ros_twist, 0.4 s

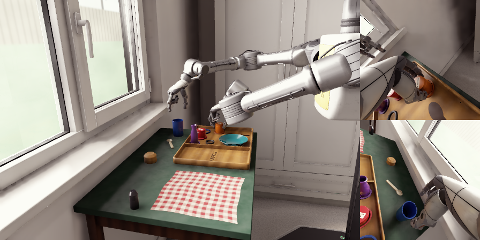R 754 -224 903, 0 0 -100, 77 64 0, 48, tips 11 7 134, 16 95 136, 7 47 80, -11 44 71. L 539 -267 800, -1 0 -100, -94 35 1, 36, tips 14 -25 134, 25 -77 135, 7 -78 135, -11 -47 60. Base. Camera 358 1071 1242, 27 -92 -29, -96 -27 -5

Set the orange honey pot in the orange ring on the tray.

right_twist: {linear: {x: 0.000, y: 0.000, z: 0.000}, angular: {x: 0.00, y: 0.00, z: 0.00}}
right_gripper: {position: 0.048}
right_thumb: {thumb_x: 0.000, thumb_y: 0.000, thumb_z: 0.000}
right_index: {index_x: 0.000, index_y: 0.000, index_z: 0.000}
right_middle: {middle_x: 0.000, middle_y: 0.000, middle_z: 0.000}
right_ring: {ring_x: 0.000, ring_y: 0.000, ring_z: 0.000}
left_twist: {linear: {x: -0.002, y: 0.000, z: -0.002}, angular: {x: 0.00, y: 0.00, z: 0.00}}
left_gripper: {position: 0.039}
left_thumb: {thumb_x: -0.001, thumb_y: 0.013, thumb_z: -0.002}
left_index: {index_x: 0.000, index_y: -0.010, index_z: 0.000}
left_middle: {middle_x: -0.001, middle_y: -0.008, middle_z: 0.001}
left_ring: {ring_x: 0.000, ring_y: 0.000, ring_z: 0.000}
cmd_vel: {linear: {x: 0.000, y: 0.000}, angular: {z: 0.000}}
